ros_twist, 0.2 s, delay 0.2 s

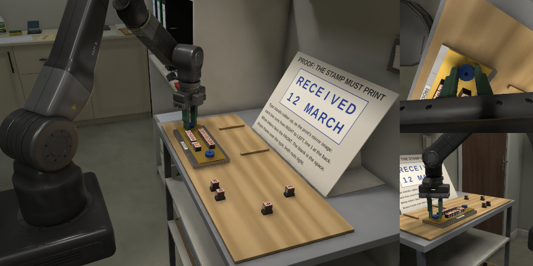R 503 237 49, 0 0 -100, 89 45 0, 26. Base. Camera 108 -727 554, 36 81 -46, 91 -41 0

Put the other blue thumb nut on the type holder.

twist: {linear: {x: -0.001, y: 0.002, z: -0.001}, angular: {x: 0.00, y: -0.01, z: -2.09}}
gripper: {position: 0.016}
cmd_vel: {linear: {x: 0.000, y: 0.000}, angular: {z: 0.00}}
